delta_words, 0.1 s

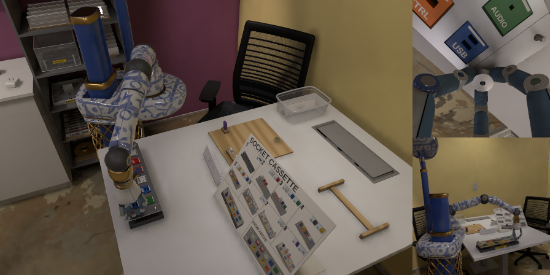R -273 893 670, 0 100 -1, 68 0 -73, 20, tips 0 -17 146, 16 11 146, -16 9 147. Base. Camera 962, -1 64 77, 100 2 0

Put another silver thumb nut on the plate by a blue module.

R right 1 away 2 cw 27 close 15t500509496i488491494m515492493 B500500500
